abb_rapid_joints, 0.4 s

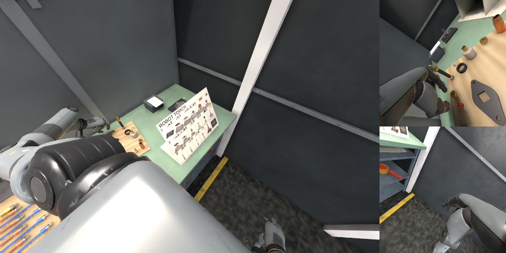R joints -47 16 -28 122 -22 -39 30, 293 -197 834, 1 1 -100, 100 0 1, 96, tips 17 -13 122, 29 106 123, 6 107 125, -18 107 121. L joints -42 56 32 58 118 -44 -87, 130 796 889, 6 24 -97, -100 -4 -7, 11, tips 17 -27 124, 25 -65 125, 6 -44 75, -13 -40 67. Torso joints 799. Base. Head 40 52. Camera 107 48 1547, 48 40 -78, 64 -77 0
T_ROB_R: MoveAbsJ [-46.6,16.3,-27.5,121.9,-22.0,-38.8,29.8], vmax, fine, tool0;
T_ROB_R: g_MoveTo 96.0;
T_ROB_R: Set_thumb [16.8,-12.8,121.9];
T_ROB_R: Set_index [29.1,106.0,123.5];
T_ROB_R: Set_middle [5.6,107.0,124.6];
T_ROB_R: Set_ring [-18.0,106.8,121.1];
T_ROB_L: MoveAbsJ [-41.5,56.4,32.1,57.9,118.3,-44.2,-87.2], vmax, fine, tool0;
T_ROB_L: g_MoveTo 10.6;
T_ROB_L: Set_thumb [16.8,-27.4,123.9];
T_ROB_L: Set_index [25.2,-65.4,124.5];
T_ROB_L: Set_middle [5.6,-43.6,75.1];
T_ROB_L: Set_ring [-13.1,-40.1,67.0];
Set_torso [798.8];
Set_base [0.0,0.0,0.0];
Set_head [40.0,51.6];

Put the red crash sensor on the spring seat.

T_ROB_R: MoveAbsJ [-46.6,16.4,-27.5,122.0,-22.0,-38.9,29.8], vmax, fine, tool0;
T_ROB_R: Set_thumb [16.8,-12.7,121.9];
T_ROB_R: Set_index [29.1,105.9,123.5];
T_ROB_L: MoveAbsJ [-41.2,55.5,30.8,58.5,117.4,-39.6,-85.2], vmax, fine, tool0;
T_ROB_L: g_MoveTo 11.0;
T_ROB_L: Set_thumb [16.9,-27.4,123.9];
T_ROB_L: Set_index [25.0,-65.6,124.6];
T_ROB_L: Set_middle [5.6,-43.6,75.7];
T_ROB_L: Set_ring [-13.1,-40.0,67.5];
